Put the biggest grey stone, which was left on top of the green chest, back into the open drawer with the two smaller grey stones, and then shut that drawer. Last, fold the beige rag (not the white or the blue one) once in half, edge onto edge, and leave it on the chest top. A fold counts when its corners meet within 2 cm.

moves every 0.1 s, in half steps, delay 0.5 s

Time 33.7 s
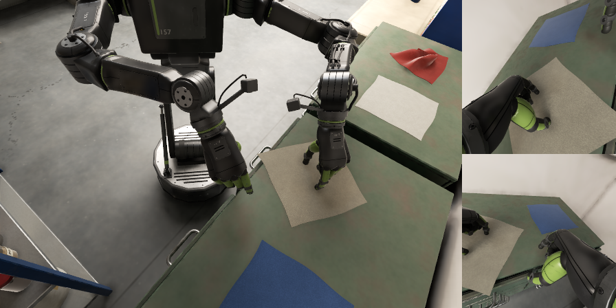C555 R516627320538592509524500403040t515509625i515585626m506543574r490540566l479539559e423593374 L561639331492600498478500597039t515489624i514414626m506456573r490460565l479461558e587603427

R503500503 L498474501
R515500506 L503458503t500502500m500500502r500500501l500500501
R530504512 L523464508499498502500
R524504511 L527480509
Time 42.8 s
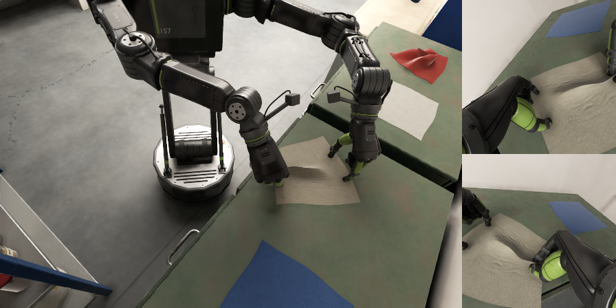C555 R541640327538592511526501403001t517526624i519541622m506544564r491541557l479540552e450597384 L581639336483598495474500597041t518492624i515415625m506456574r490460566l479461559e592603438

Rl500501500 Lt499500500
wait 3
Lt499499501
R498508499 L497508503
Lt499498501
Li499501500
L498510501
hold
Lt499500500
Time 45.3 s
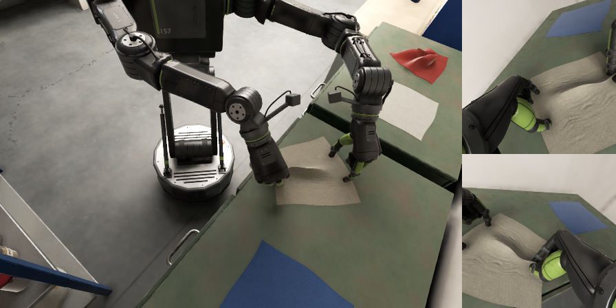C555 R541640327538592511526501403001t517527624i518541622m506545563r490543556l478542551e450597384 L581639336483598496474500597044t515493624i515413625m506456574r490460566l479461559e592603438

Li499499500
Li499500500
L496500499
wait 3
Lt500494500i500505500
L498504501
hold
L498506501t500495500i501505500
Li501505500
L498508501i500505500
Lt500496500i500505500
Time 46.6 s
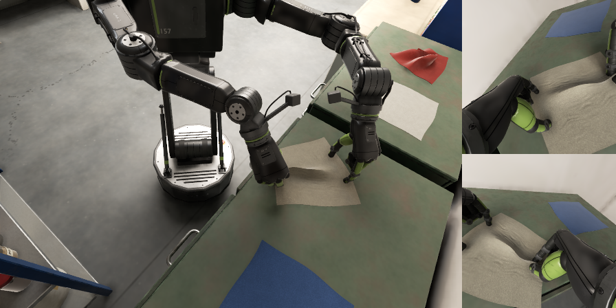C555 R541640327538592511526501403001t517527624i518541622m506545563r490543556l478542551e450597384 L581639336483598496474500597043t515493624i515413625m506456574r490460566l479461559e592603438

Lt500496500i500505500
Li500505500
Lt499501500i500505500
Li500505500
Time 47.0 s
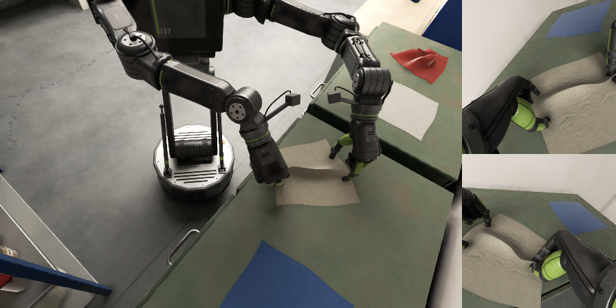C555 R541640327538592511526501403001t517527624i518541622m506545563r490543556l478542551e450597384 L581639336483598495474500597036t515488624i515418625m506456574r490460566l479461559e592603438

L499510502
Lt500496500
Lt500487499i501510498m500500498r500500498l500500498
Lt501479497i502518496m500500497r500500497
Lt501477496i502520495m500500497l501500497
Lt500482496i501516496m500500497r500500497l501499497
Lt500488498i501510498m500500497r500500497
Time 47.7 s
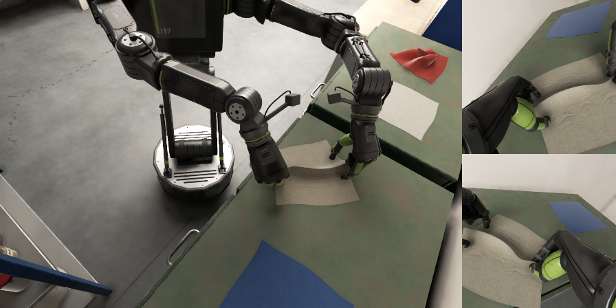C555 R541640327538592511526501403001t517527624i518541622m506545563r490543556l478542551e450597384 L581639336483598495474500597032t516487624i515425625m506456574r490460566l479461559e592604437

Lt500492499i501508499m500500497l500500498
Lt500491498i501508498m500500497r500500497l500500498
L498506501t500489497i501510497m500500497l500500498
L498508501t500488496i502512496m500500497r500499497l500499498
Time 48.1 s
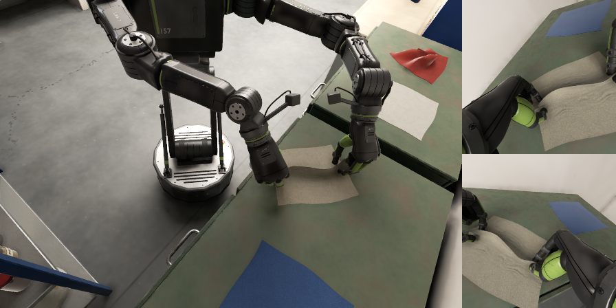C555 R541640327538592511526501403001t517527624i518541622m506545563r490543556l478542551e450597384 L581639336483598496474499597002t517466621i517443621m506456571r490460563l479461557e592604437

Lm500500497l500499498
Lt500487496i502513495m500500497
Lm500499498r499499499l500499499
L499510504i502513495l500499499
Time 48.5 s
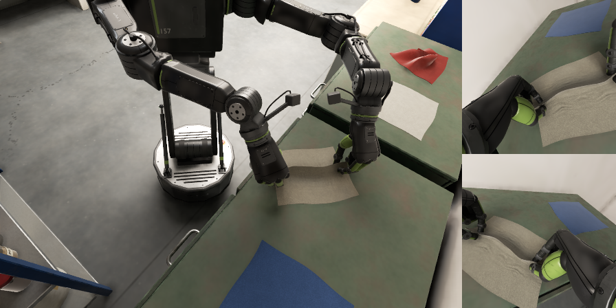C555 R541640327538592511526501403001t517527624i518541622m506545563r490543556l478542551e450597384 L581639336483598496474500597000t517463621i517445622m506456568r491460560l479460554e592604437

Lt501487496m500499499r499499499
Lr500499499
L499510504i502514495r500498499
Lt501487495
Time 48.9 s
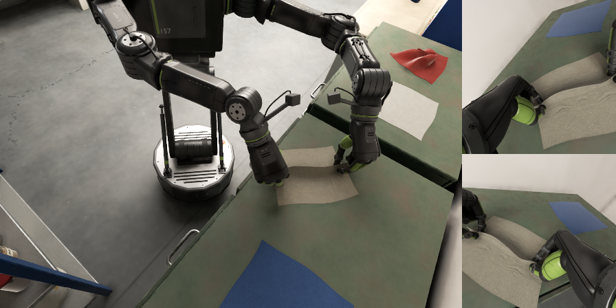C555 R541640327538592511526501403001t517527624i518541622m506545563r490543556l478542551e450597384 L581639336483598495474500597000t516462621i517446622m506456564r491459557l479459552e592604437

Lt501486495i502515494
hold
Li503515494
R498504501 L497506503t501485495
R498494501496500501500 L497498503499500498500
R499478498490500499500 L498480499494502498500
R498452493485500496500t500519494i503487493 L499456496488500497500t500484494i501516493
R495436488481500495500t499512497i501493497 L497436487481500495500
R495432480477502494500t499510498i501496498 L496432476477502494500i500517493
R496440470473502493500 L497440464472504495500
